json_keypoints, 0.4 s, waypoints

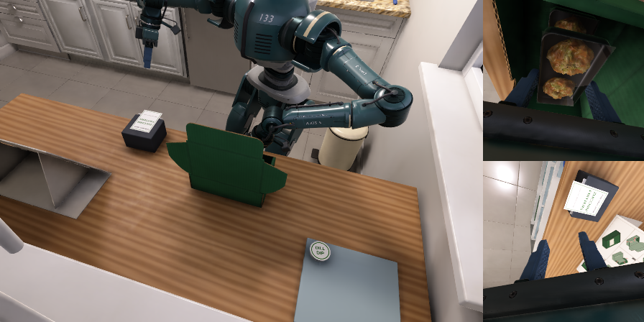R 404 -238 1056, 34 0 -94, 46 87 17, 45. L 389 239 889, 25 -28 -93, 87 48 9, 70. Base. Camera 852 670 1621, -48 -45 -75, -71 70 3
{"right": {"points": [362.5, -237.8, 1168.4, 388.7, -266.5, 1050.3, 418.8, -210.0, 1061.1]}, "left": {"points": [358.1, 272.0, 999.7, 427.9, 260.3, 892.9, 349.3, 216.8, 884.4]}, "base": [0.0, 0.0, 0.000]}

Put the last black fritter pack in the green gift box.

{"right": {"points": [362.5, -237.8, 1168.3, 388.7, -266.5, 1050.2, 418.8, -210.1, 1061.0]}, "left": {"points": [360.6, 273.7, 955.2, 428.6, 260.5, 848.1, 353.1, 219.5, 840.0]}}
